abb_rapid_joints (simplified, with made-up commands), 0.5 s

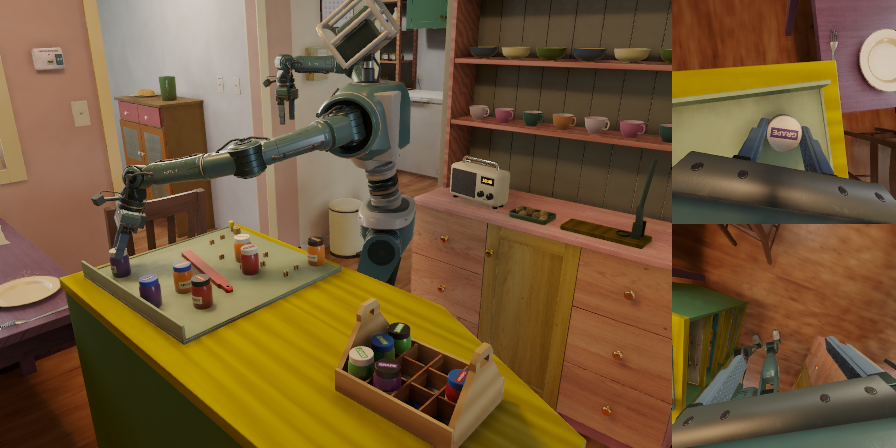R joints 138 62 -123 110 -67 93 -138, 399 -310 301, 0 0 -100, 0 -100 0, 110. L joints 77 51 -86 50 73 -63 43, 611 530 78, 29 24 -93, 64 -77 0, 43. Torso joints 477. Base. Camera -252 1667 624, 21 -91 -34, -97 -22 -1
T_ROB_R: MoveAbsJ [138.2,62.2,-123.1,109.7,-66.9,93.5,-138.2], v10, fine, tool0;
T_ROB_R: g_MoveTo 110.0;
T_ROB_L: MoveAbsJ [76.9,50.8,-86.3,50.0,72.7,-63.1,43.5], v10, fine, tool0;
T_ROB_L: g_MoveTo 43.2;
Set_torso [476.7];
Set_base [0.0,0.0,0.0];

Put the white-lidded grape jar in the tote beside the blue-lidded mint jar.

T_ROB_R: MoveAbsJ [138.3,62.2,-123.0,109.7,-66.8,93.6,-138.1], v10, fine, tool0;
T_ROB_L: MoveAbsJ [83.1,61.1,-86.4,62.1,72.8,-70.2,45.1], v150, fine, tool0;
T_ROB_L: g_MoveTo 32.1;
Set_base [-0.1,0.1,0.0];
